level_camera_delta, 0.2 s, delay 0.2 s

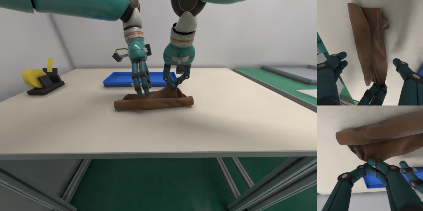R 59 155 379, 0 92 38, -100 -1 2, 0, tips 0 -7 146, 12 3 147, -12 3 147. L -43 162 349, 20 95 -25, 6 24 97, 108, tips 0 63 146, 12 -62 147, -12 -62 147. Base. Head 0 34. Camera 224, 0 56 83, 100 0 0

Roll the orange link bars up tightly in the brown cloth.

R500500500t500524487i500482491m500481491 L500514496500500500501t500500500i500500500m500500500 B500500500
